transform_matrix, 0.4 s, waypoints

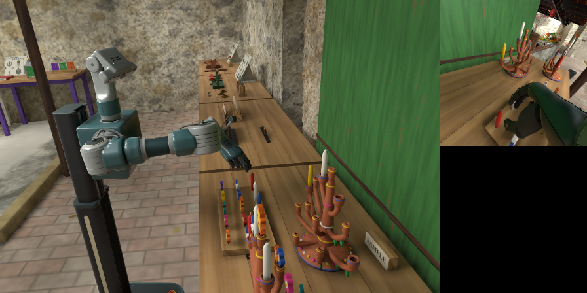R 524 122 143, 43 7 -90, 45 -88 14, 30, tips 15 24 124, 24 69 126, 6 69 126, -10 40 66, -21 39 60. Base. Camera 525 -1064 759, -8 91 -40, 100 6 -6
matrix: 0.787 0.447 0.425 0.524 0.464 -0.883 0.071 0.122 0.407 0.141 -0.902 0.143; gripper: 0.030; thumb: 0.015 0.024 0.124; index: 0.024 0.069 0.126; middle: 0.006 0.069 0.126; ring: -0.010 0.040 0.066; little: -0.021 0.039 0.060
base: 0.000 0.000 0.000

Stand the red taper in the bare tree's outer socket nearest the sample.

matrix: 0.783 0.455 0.423 0.542 0.470 -0.879 0.076 0.123 0.407 0.140 -0.903 0.104; thumb: 0.015 0.025 0.124; index: 0.024 0.068 0.126; middle: 0.006 0.069 0.125
